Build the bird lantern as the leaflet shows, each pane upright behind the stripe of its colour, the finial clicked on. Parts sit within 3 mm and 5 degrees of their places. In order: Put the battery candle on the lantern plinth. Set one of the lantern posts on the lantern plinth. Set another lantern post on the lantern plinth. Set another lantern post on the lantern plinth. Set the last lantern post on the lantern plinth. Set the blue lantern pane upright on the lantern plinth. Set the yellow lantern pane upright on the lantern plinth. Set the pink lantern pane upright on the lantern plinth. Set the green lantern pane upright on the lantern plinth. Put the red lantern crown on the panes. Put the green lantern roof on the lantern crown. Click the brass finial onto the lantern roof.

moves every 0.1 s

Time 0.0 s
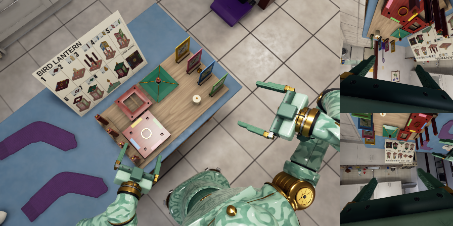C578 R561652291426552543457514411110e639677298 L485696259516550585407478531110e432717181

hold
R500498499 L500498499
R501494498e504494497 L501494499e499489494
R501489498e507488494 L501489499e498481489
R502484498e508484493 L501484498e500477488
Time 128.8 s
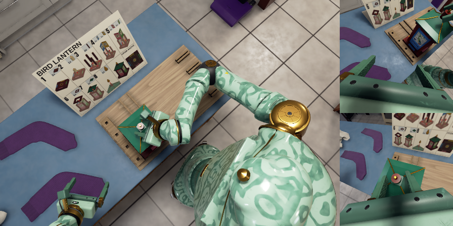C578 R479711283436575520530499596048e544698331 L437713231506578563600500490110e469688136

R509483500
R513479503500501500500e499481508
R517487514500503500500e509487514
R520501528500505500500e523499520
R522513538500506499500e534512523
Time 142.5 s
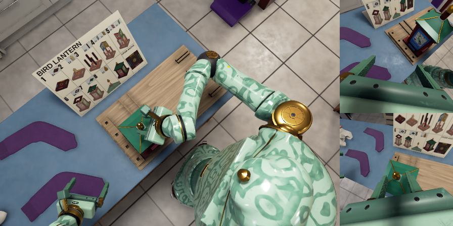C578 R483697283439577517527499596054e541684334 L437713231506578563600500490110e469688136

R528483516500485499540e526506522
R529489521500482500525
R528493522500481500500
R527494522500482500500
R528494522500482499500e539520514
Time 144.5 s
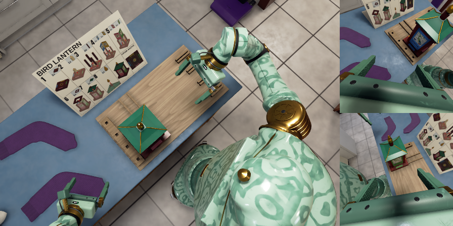C578 R521686312447578466445500584110e588701351 L437713231506578563600500490110e469688136

hold
hold
hold
hold
hold
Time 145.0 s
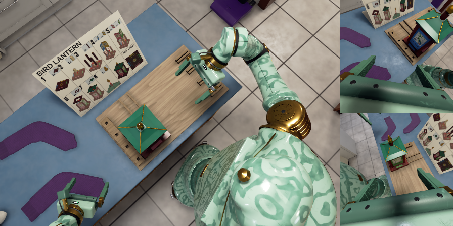C578 R521686312448578466445500584110e588701351 L437713231506578563600500490110e469688136

done
